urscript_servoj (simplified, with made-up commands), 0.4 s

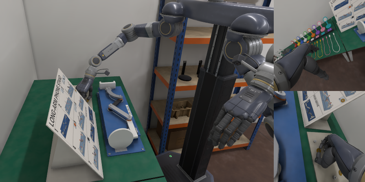R joints 68 73 -115 72 -70 31 133, 515 -343 11, 0 0 -100, 82 57 0, 6, tips 18 31 107, 18 60 108, 6 44 67, -10 41 59, -21 41 54. L joints 91 49 -41 123 65 -110 -1, 338 397 279, 0 0 -100, -100 0 0, 96, tips 15 12 123, 21 -106 124, 4 -106 125, -13 -107 122, -28 -104 102. Torso joints 618. Base. Camera 781 628 613, -47 -75 -47, -87 50 6
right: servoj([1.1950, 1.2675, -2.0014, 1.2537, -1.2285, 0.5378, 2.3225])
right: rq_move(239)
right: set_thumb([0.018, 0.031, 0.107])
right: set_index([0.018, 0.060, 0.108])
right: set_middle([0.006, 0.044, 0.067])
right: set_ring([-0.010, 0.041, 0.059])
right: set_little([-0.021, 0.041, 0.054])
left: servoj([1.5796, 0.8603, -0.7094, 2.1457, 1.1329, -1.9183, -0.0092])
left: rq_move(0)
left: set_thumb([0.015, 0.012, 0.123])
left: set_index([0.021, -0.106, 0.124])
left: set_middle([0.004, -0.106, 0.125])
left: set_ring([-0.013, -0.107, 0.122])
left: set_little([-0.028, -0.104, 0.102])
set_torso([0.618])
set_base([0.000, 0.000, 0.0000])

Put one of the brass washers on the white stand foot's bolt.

right: servoj([1.2043, 1.3336, -1.9504, 1.3222, -1.1849, 0.6467, 2.2519])
right: rq_move(255)
right: set_thumb([0.018, 0.034, 0.105])
right: set_index([0.019, 0.057, 0.106])
right: set_ring([-0.010, 0.041, 0.060])
right: set_little([-0.021, 0.040, 0.054])
left: servoj([1.5803, 0.8598, -0.7093, 2.1457, 1.1329, -1.9182, -0.0100])
set_base([0.000, 0.000, 0.0002])
